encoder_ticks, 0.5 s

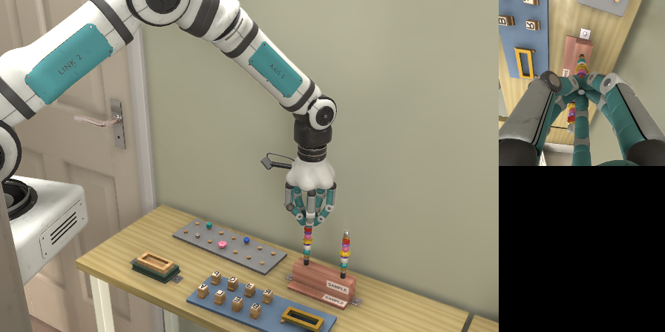R joints 46 49 85 0 45 12, 484 -440 174, 0 0 -100, 52 -85 0, 9, tips 0 -12 146, 11 -4 147, 7 10 147, -8 10 147, -12 -4 146. Torso joints 813. Base. Camera -585 -613 832, 86 25 -44, 28 -96 0
2572,2608,3018,2048,2563,2189,9,0,-12,146,11,-4,147,7,10,147,-8,10,147,-12,-4,146,813,0,0,2048

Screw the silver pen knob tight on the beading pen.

2573,2609,3015,2051,2566,2884,0,0,-7,143,4,-1,142,4,5,143,-3,3,142,-6,-3,142,814,0,0,2048
